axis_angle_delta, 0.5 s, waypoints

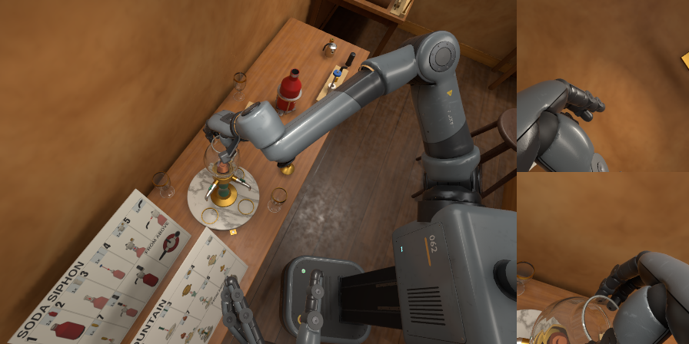R 608 -291 385, 0 0 -100, 74 -67 0, 48, tips 16 13 124, 26 77 125, 6 78 125, -14 43 56. L 476 53 617, 20 -98 7, -98 -20 -2, 96, tips 17 13 122, 29 -106 123, 6 -107 125, -18 -107 121. Base. Camera 537 85 1012, -5 -44 -90, -99 -10 10

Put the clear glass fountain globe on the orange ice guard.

right position: -0.1 0.2 -0.1; rotation: -0.01 -0.01 1.00 9.0; gripper: 5.3; thumb: 0.0 -0.3 0.0; index: 0.0 0.3 0.0; middle: 0.0 0.3 0.0; ring: 0.0 0.0 0.0
left position: 0.0 0.1 -0.1
base: 0.0 0.0 0.0
